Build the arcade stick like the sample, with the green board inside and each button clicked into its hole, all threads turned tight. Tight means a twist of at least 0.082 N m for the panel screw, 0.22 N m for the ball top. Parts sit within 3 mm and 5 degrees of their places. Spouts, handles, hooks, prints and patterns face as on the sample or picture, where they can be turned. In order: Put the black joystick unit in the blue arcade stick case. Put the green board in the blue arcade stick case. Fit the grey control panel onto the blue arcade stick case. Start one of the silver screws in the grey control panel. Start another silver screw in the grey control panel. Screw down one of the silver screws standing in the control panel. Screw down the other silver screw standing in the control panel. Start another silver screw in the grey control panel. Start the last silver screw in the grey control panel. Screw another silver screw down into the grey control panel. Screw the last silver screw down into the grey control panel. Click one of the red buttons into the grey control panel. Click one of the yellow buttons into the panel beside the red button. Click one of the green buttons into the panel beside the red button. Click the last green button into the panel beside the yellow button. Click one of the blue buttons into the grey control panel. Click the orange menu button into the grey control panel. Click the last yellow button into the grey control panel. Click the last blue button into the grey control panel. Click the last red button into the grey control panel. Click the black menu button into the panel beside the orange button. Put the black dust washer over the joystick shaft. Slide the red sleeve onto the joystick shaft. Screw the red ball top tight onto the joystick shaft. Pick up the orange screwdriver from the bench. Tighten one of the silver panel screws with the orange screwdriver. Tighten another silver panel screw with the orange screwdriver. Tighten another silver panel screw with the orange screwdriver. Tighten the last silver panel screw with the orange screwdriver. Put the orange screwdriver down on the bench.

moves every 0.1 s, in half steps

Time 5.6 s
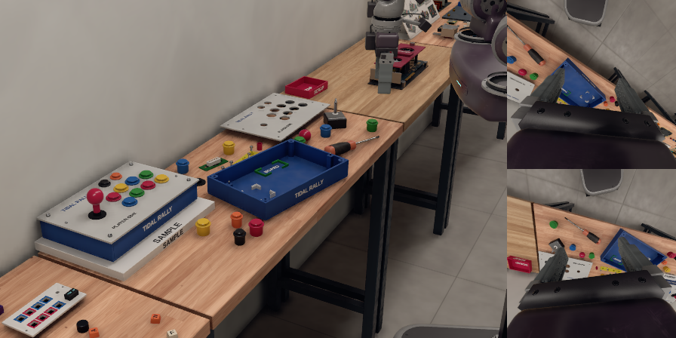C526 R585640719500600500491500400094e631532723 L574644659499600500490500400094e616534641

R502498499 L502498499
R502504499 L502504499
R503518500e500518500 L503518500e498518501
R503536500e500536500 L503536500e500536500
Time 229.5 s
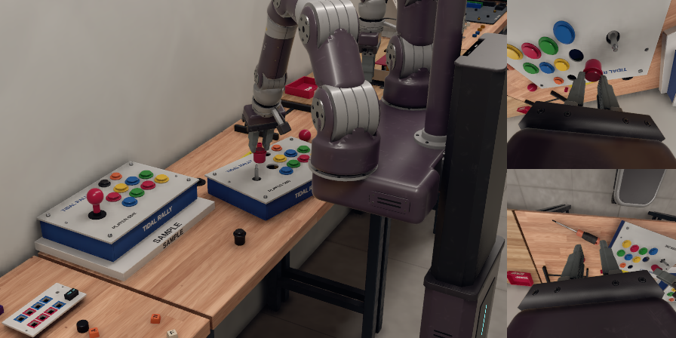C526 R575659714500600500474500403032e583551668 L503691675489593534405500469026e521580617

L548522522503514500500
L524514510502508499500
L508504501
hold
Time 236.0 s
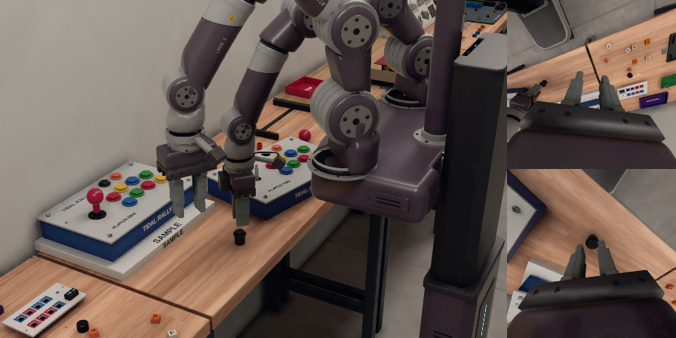C526 R490705606501600501525501403026e526591618 L468661539499600500413499451032e511549550

hold
hold
hold
hold
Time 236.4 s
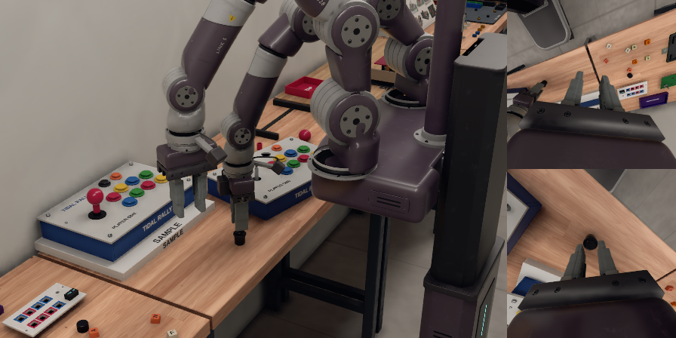C526 R489706605500600500525500403026e525592618 L468661539499600500413499451032e511549550

hold
L502498503
R501498502
hold
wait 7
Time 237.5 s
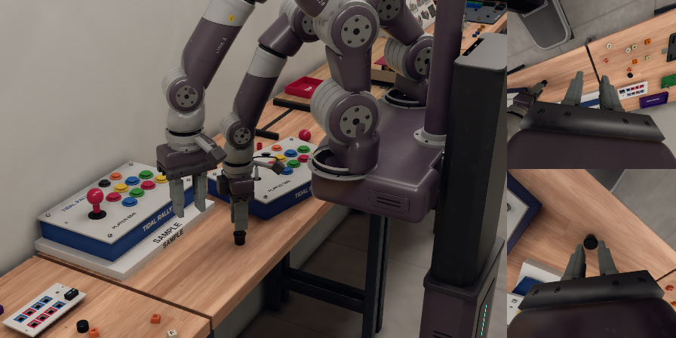C526 R489706605500600500525500403026e525592618 L468661539499600500413499451032e511549550

R502506503
R502514503500498503500
R502518503
R503518500500500500500
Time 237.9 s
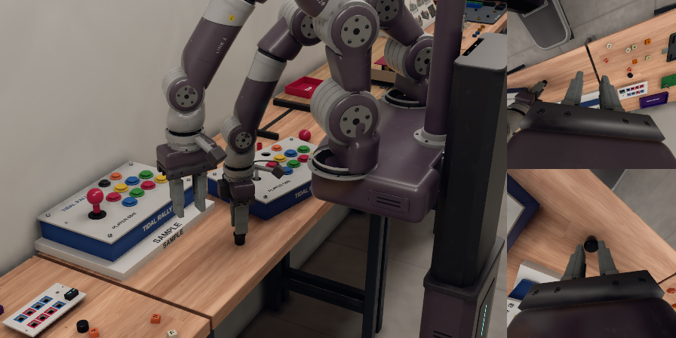C526 R489709606499600500526500404026e525594618 L468661539499600500413499451032e511549550

R503516500
R503510500
hold
R503500500
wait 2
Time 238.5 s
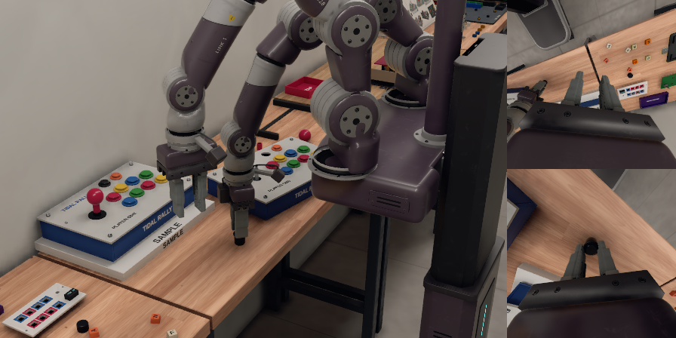C526 R489711606500600500526500403026e524596618 L468661539499600500413499451032e511549550

R503500500500500500474
hold
hold
hold
R504492502
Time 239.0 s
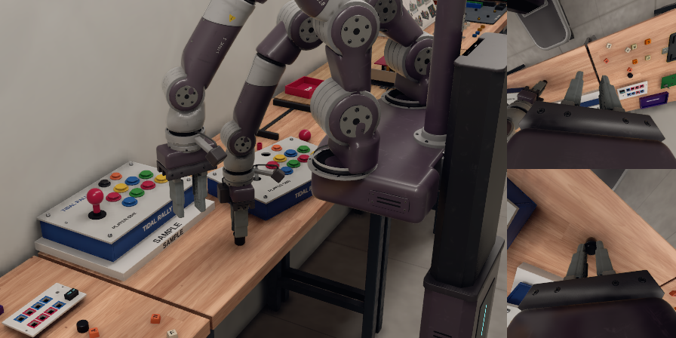C526 R489711606500600500526500403020e524596618 L468661539499600500413499451032e511549550

R502474503500504500500
R499446508500512500500
R497420522500520500500
R495416548500524500500
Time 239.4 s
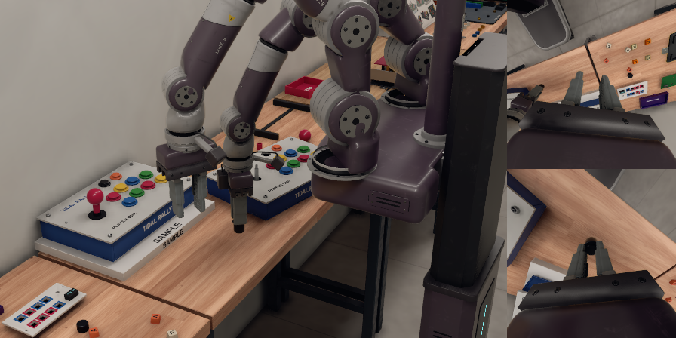C526 R489701608499600500518500402020e527588620 L468661539499600500413499451032e511549550

R492428578500526500500
R490452599502528499500
R487474611502528499500
R489490617502526499500
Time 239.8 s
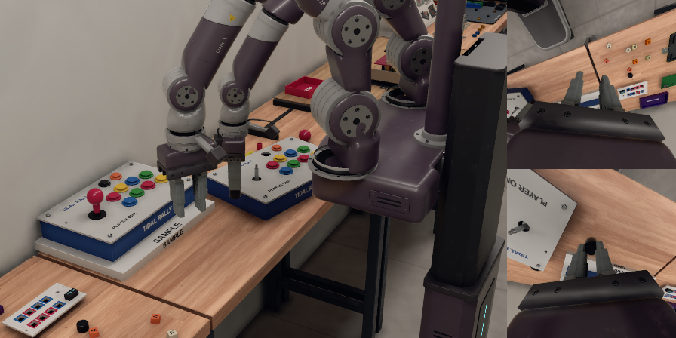C526 R486690627499600500499500400020e529579632 L468660539499600500413499451032e511549550

R497498618502526499500 L503498500
R507500619503526500500
R516500617503526500500
R528498616503526500500
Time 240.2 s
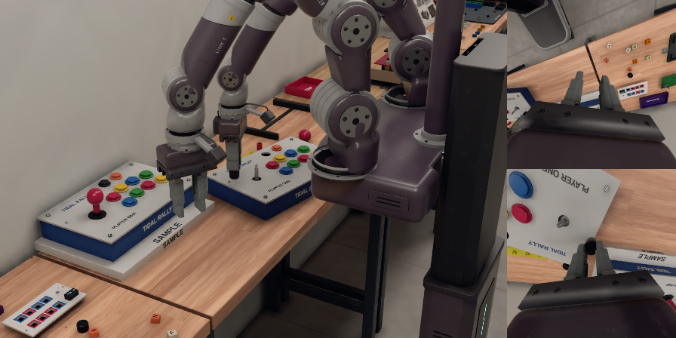C526 R486690651499600500480500402020e529579646 L468661539499600500413499451032e511549550

R536498614500526500500
R546500610500528500500
R553500607502528499500
R558502604503526500500
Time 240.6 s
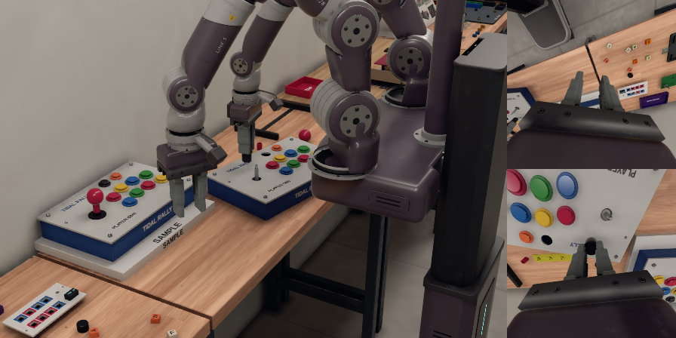C526 R495690674499600499461499408020e533578660 L468660540499600500413499451032e511549550

R560504602503526500500
R553512590502524499500
R542520568502522499500
R525518541502516499500
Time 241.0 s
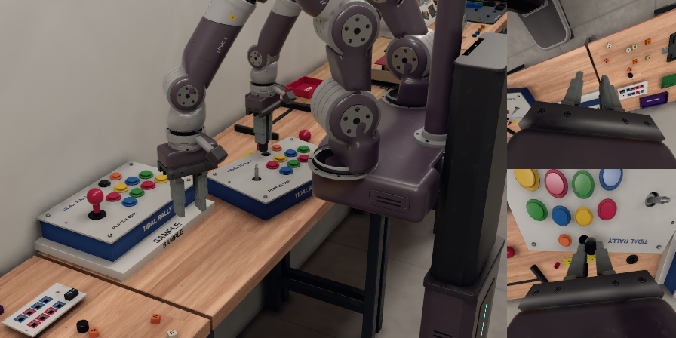C526 R505693692499600499446499416020e538580671 L468660540499600500413499451032e511549550

R511508519
R505502504502502499500
hold
hold
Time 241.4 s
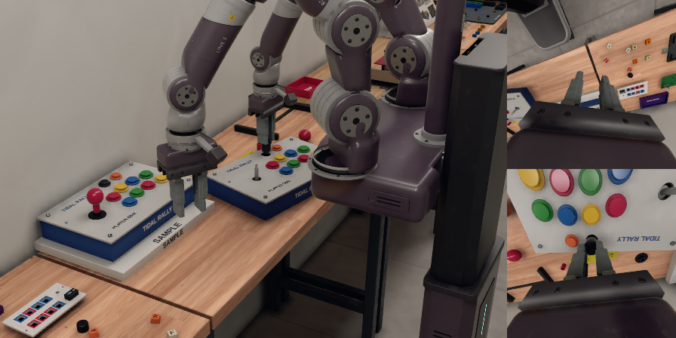C526 R506694695500600500443500418020e539581673 L468660540499600500413499451032e511549550

hold
R500504500
R500510500
R502514499
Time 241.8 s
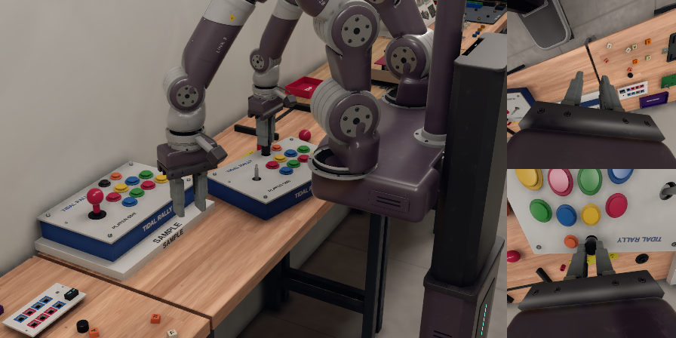C526 R506696695500600500443500418020e538582673 L468660540499600500413499451032e511549550

R502518499
R502520499
R503522500
R503524500
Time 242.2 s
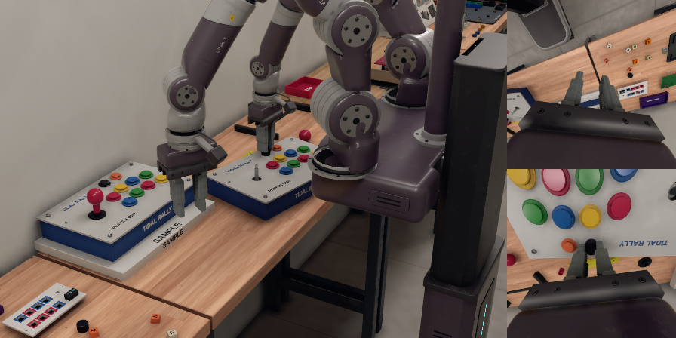C526 R506701695500600500443500418020e537585674 L468660540499600500413499451032e511549550

R504524499
R502520499
R502522499
R502528499
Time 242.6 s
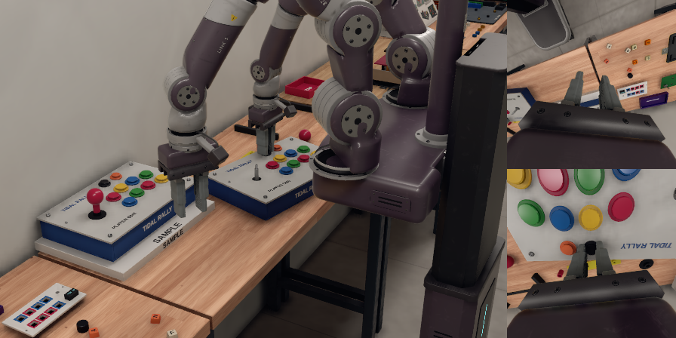C526 R506702695500600501443501418020e536587675 L468660539499600500413499451032e511549550

R504534499
hold
hold
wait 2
R503522500
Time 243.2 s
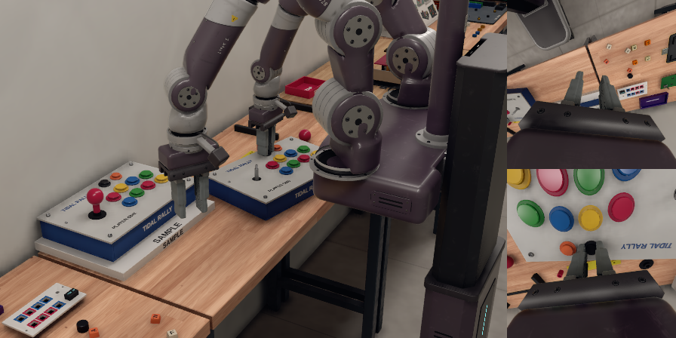C526 R506702695499600501443500418020e536588675 L469661539499600500413499451032e511549550

R503510500
R503502500
R503494500
hold
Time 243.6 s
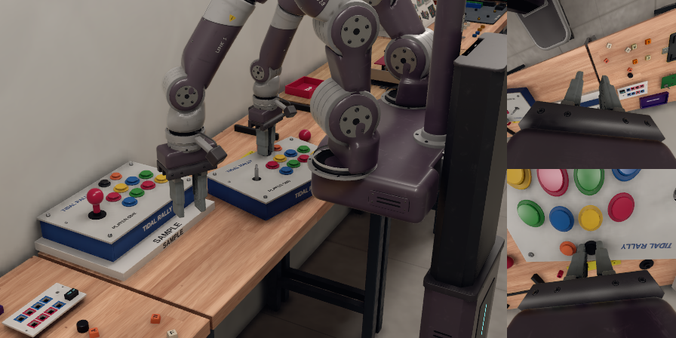C526 R506702695500600500443500418020e536587674 L468661540499600500413499451032e511549550

hold
R500492500
hold
R501492502500500500511
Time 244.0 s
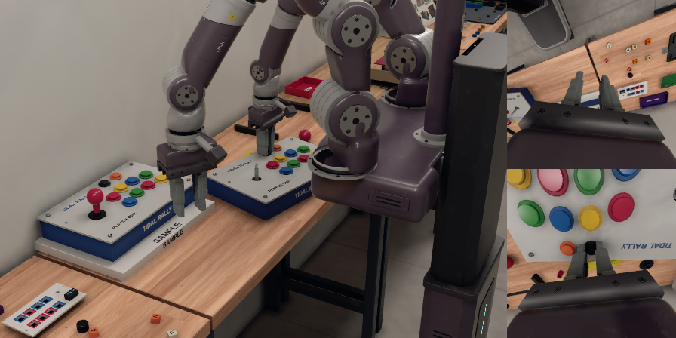C526 R506702695500600500443500418020e536587674 L468660540499600500413499451032e511549550

hold
R503496498
hold
R502498499
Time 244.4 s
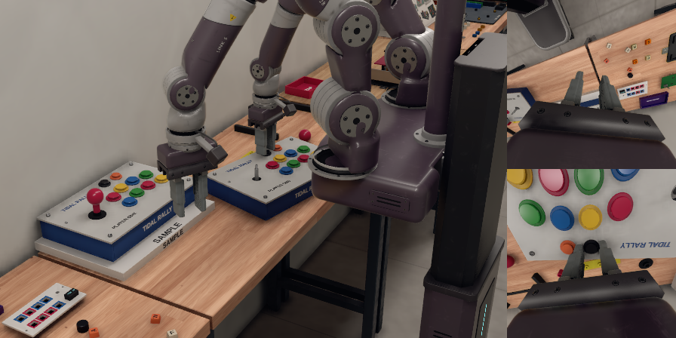C526 R506702695500600500443500418031e536586674 L468660539499600500413499451032e511549550

R497482500500498500500
R489470495500496500500
R458472486500492500500
R422484478500488500500
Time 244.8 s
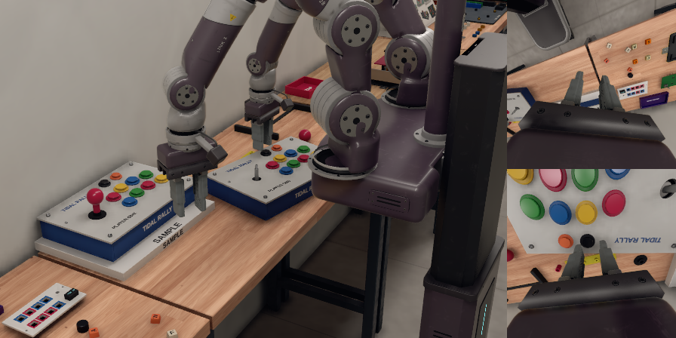C526 R502697693500600500445500416031e535584672 L468660540499600500413499451032e511549550

R400496474500486500500
R393506472498486501500
R392514470500486503500
R394522471500486503500
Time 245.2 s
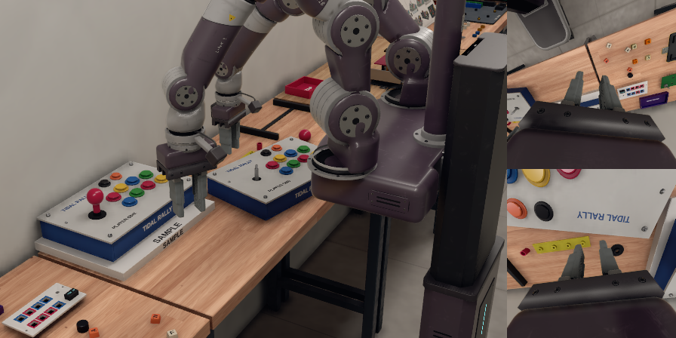C526 R479698687500600500454500411031e524593667 L468660540499600500413499451032e511549550

R403536472501486502500
R415552475501486502500
R444560484500486503500
R474556492500488503500
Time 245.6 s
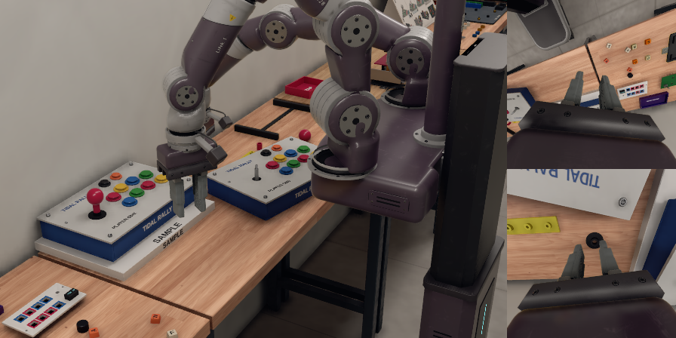C526 R462707682501600501463501407031e515612664 L468661539499600500413499451032e511549550

R493534498
hold
hold
hold
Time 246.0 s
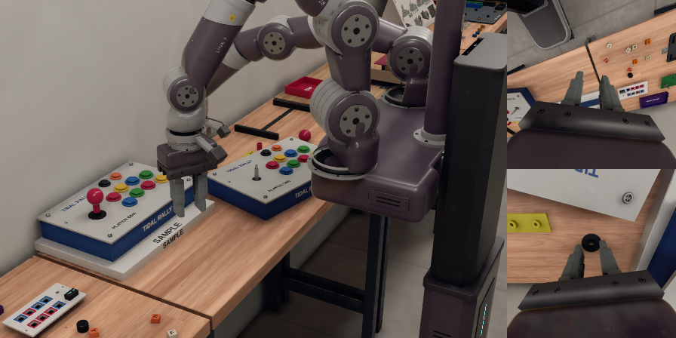C526 R460712682500600501466501406031e515616664 L468660539499600500413499451032e511549550

hold
R501506502
R501512502
R503518500
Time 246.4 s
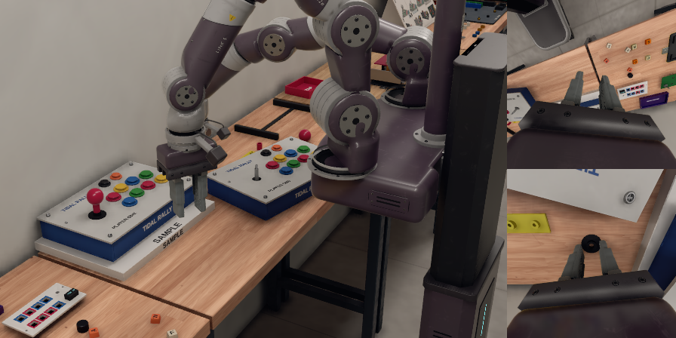C526 R460713682500600501466501406031e514618664 L468660539499600500413499451032e511549550

R503518500
R504516499
R503510500
hold
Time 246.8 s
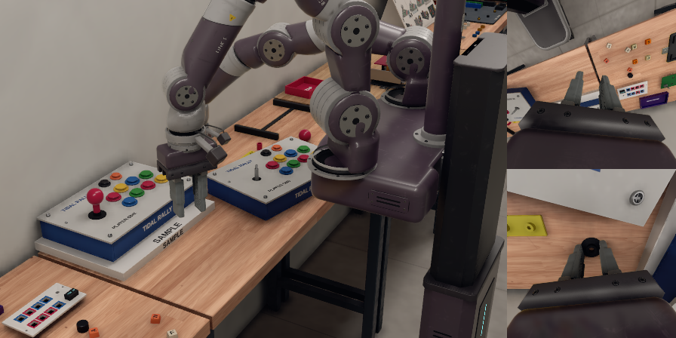C526 R460717682500600501466501406031e514621664 L468660539499600500413499451032e511549550

hold
hold
R502498499498500501469
hold
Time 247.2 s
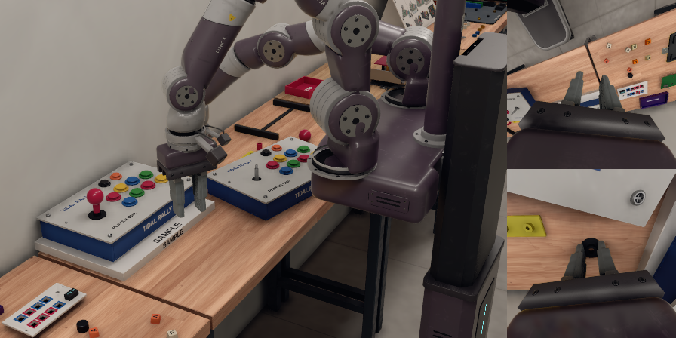C526 R460717682499600500466500406018e514621664 L468660539499600500413499451032e511549550

R503498500500500500500
hold
R503496500
R503482500
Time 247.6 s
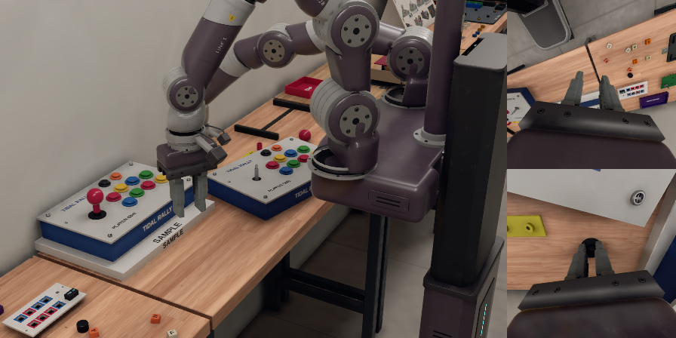C526 R460716682500600500466500406018e514621664 L468660539499600500413499451032e511549550

R503464500
R509440496500498500500
R517422490500496500500
R536414478499496498500
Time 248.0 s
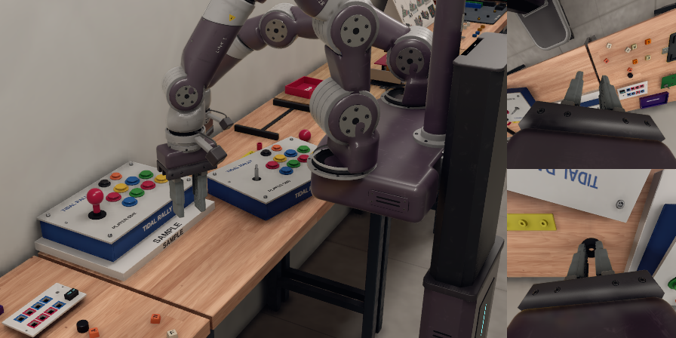C526 R463704680499600501467500405018e516609663 L468661540499600500413499451032e511549550

R554416468499496498500
R569430459499496498500
R579444452499494498500
R587456449
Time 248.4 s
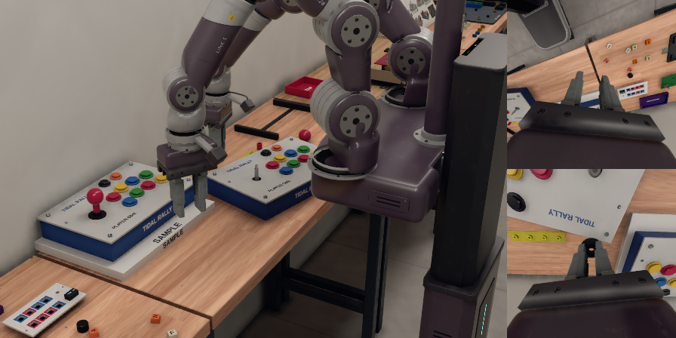C526 R477690672498600501471500404018e524587658 L468660539499600500413499451032e511549550

R588464448499496498500
R588468448499496498500
R584470449499496496500
R571476458499496496500
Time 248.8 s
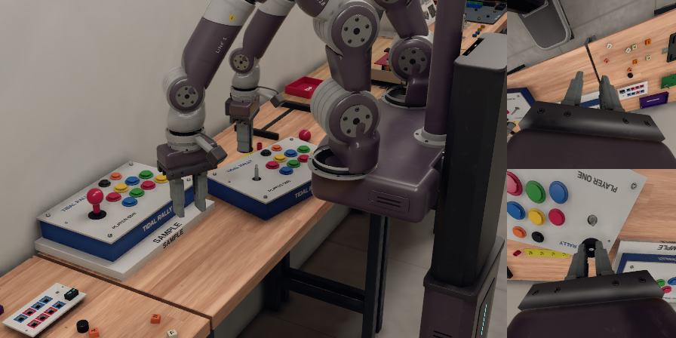C526 R494684661499600501473500404018e534574652 L468660539499600500413499451032e511549550

R554482468499496498500
R530490483
hold
hold
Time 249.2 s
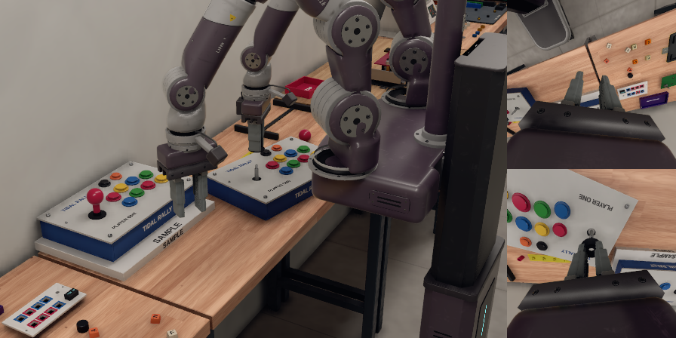C526 R500683658499600500474500403018e539570650 L468660539499600500413499451032e511549550

hold
R503498500
hold
hold
hold
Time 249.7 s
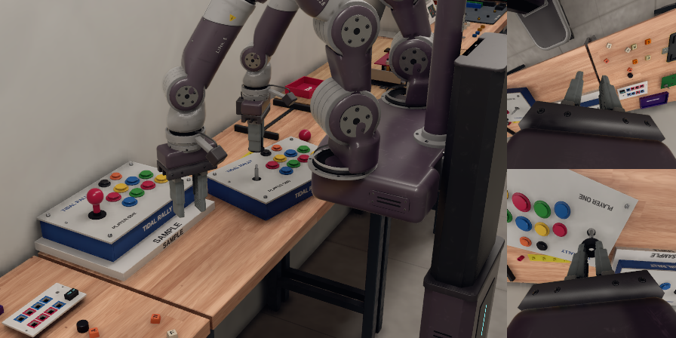C526 R500683658499600500474500403018e539569650 L468660539499600500413499451032e511549550

hold
R503512500
R502528499
R502538499
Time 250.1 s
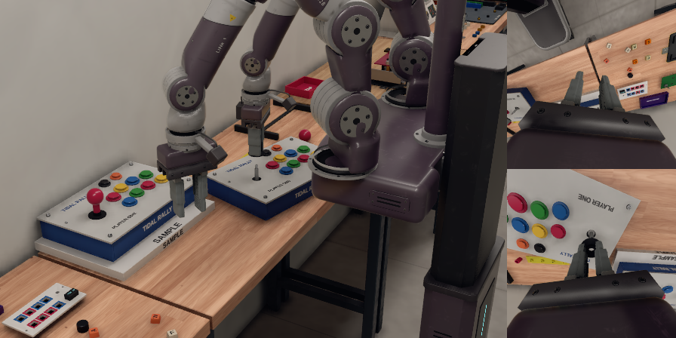C526 R500687658500600500474500403018e537571650 L468660539499600500413499451032e511549550

R503542500
R503536500
R503524500
R503514500500500500500
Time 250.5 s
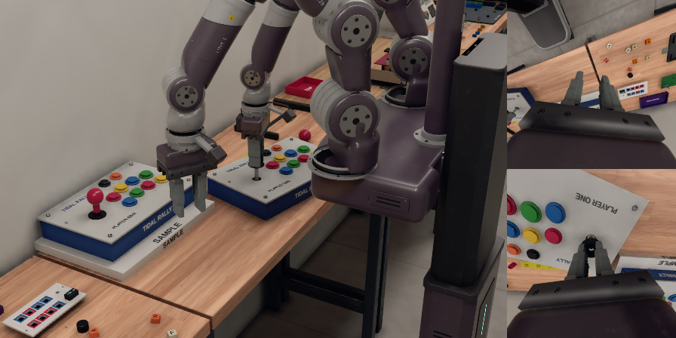C526 R499694658500600500474500403018e533577651 L468660540499600500413499451032e511549550

R503510500
R503506500
R503502500
R503502500
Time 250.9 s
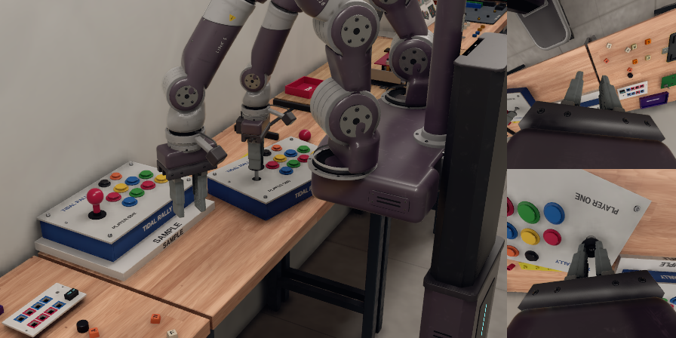C526 R499695658500600500474500403018e533578651 L468660539499600500413499451032e511549550

R503502500
R503504500
R503504500
hold
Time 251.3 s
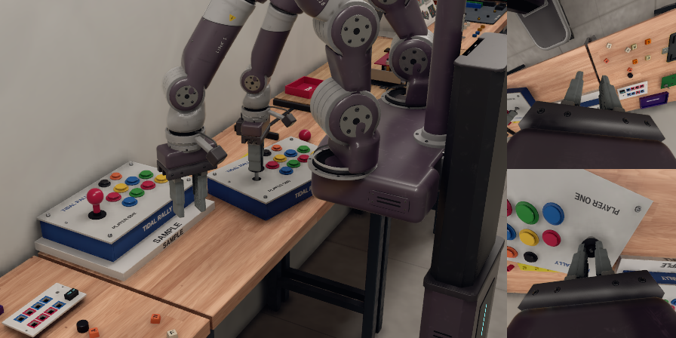C526 R499696658500600500474500403018e532579651 L468660539499600500413499451032e511549550

hold
hold
R503510500
R503520500
R503526500
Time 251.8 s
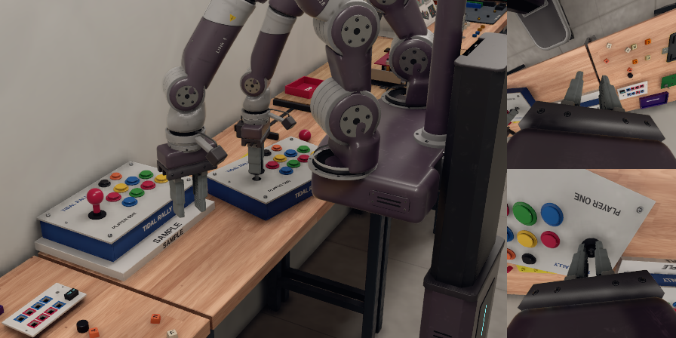C526 R499698658500600500474500403018e531581652 L468660539499600500413499451032e511549550

R503524500
R503520500
R503514500
hold
